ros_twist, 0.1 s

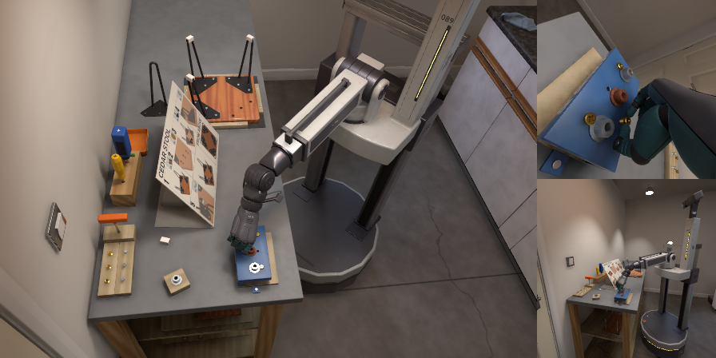R 668 34 58, 21 -26 -94, 74 67 -2, 1, tips 17 32 104, 19 60 104, 6 35 83, -8 30 74, -18 32 67. Base. Camera 1139 450 1192, -50 -36 -79, -65 76 7

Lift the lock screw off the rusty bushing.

twist: {linear: {x: 0.000, y: 0.000, z: 0.000}, angular: {x: 0.00, y: 0.00, z: 0.00}}
gripper: {position: 0.005}
thumb: {thumb_x: 0.000, thumb_y: -0.020, thumb_z: 0.005}
index: {index_x: -0.005, index_y: 0.021, index_z: 0.005}
middle: {middle_x: 0.000, middle_y: 0.000, middle_z: 0.000}
ring: {ring_x: 0.000, ring_y: 0.000, ring_z: 0.000}
little: {little_x: 0.000, little_y: 0.000, little_z: 0.000}
cmd_vel: {linear: {x: 0.000, y: 0.000}, angular: {z: 0.00}}
